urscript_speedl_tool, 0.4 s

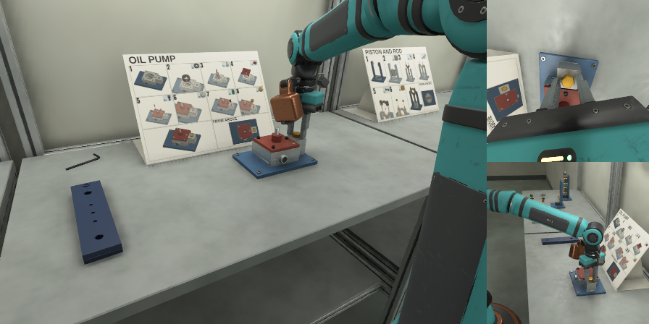R 162 298 793, 0 100 0, 77 0 -64, 31. Camera 375, 2 45 89, 100 -3 0

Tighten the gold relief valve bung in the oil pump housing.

speedl(in_tool([0.000, 0.000, 0.001, 0.00, 0.00, 0.12]), a=5)
rq_move(255)
